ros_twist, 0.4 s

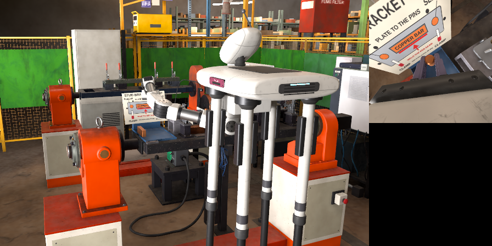R 898 222 1166, 61 -26 -74, -38 -93 1, 21. Base. Camera -1309 882 1602, 90 -36 -24, -37 -93 0

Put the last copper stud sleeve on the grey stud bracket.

twist: {linear: {x: -0.030, y: -0.096, z: 0.021}, angular: {x: -0.01, y: 0.01, z: -0.68}}
gripper: {position: 0.001}
cmd_vel: {linear: {x: 0.000, y: 0.000}, angular: {z: 0.000}}
